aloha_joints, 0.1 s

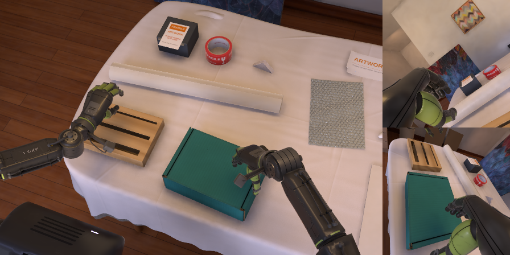R joints 74 52 -78 98 88 -57 -3, 504 -166 179, -12 4 -99, 67 74 -5, 85, tips 15 -3 124, 21 97 126, 4 97 125, -13 97 122, -27 98 106. L joints 49 58 -71 101 -24 -39 98, 620 281 174, 69 -3 -72, -72 3 -69, 30, tips 15 -24 125, 21 -69 125, 4 -69 125, -13 -70 122, -27 -72 109. Torso joints 420. Base. Camera -55 -309 1353, 47 24 -85, 36 -93 -7
[0.851, 1.013, -1.231, 1.756, -0.425, -0.672, 1.713, 0.31, 0.015, -0.024, 0.125, 0.021, -0.069, 0.125, 0.004, -0.069, 0.125, -0.013, -0.070, 0.122, -0.027, -0.072, 0.109, 1.297, 0.902, -1.357, 1.714, 1.540, -1.000, -0.046, 0.88, 0.015, -0.003, 0.124, 0.021, 0.097, 0.126, 0.004, 0.097, 0.125, -0.013, 0.097, 0.122, -0.027, 0.098, 0.106, 0.420, 0.000, 0.000, 0.000]

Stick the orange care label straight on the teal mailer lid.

[0.886, 1.018, -1.237, 1.681, -0.437, -0.633, 1.753, 0.31, 0.015, -0.024, 0.125, 0.021, -0.069, 0.125, 0.004, -0.069, 0.125, -0.013, -0.071, 0.122, -0.027, -0.072, 0.109, 1.306, 0.889, -1.355, 1.691, 1.565, -1.030, -0.071, 0.89, 0.015, -0.003, 0.124, 0.021, 0.096, 0.126, 0.004, 0.097, 0.125, -0.013, 0.097, 0.122, -0.027, 0.098, 0.106, 0.419, 0.000, 0.000, 0.000]
